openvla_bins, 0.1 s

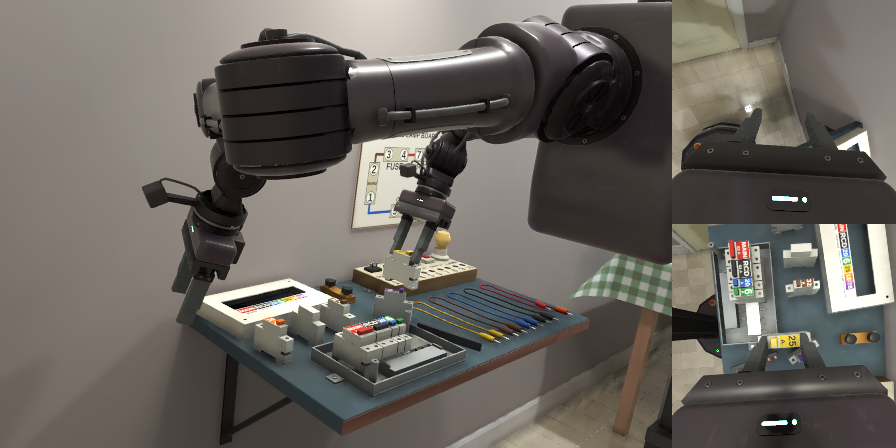R 139 58 1157, -40 92 -7, -67 -24 70, 43. L -209 103 800, -42 85 32, -32 -47 82, 63. Base. Camera 458, 12 -97 -22

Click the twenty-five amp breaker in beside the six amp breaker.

127 134 109 126 128 129 71 128 128 128 128 128 128 146 128 128 128
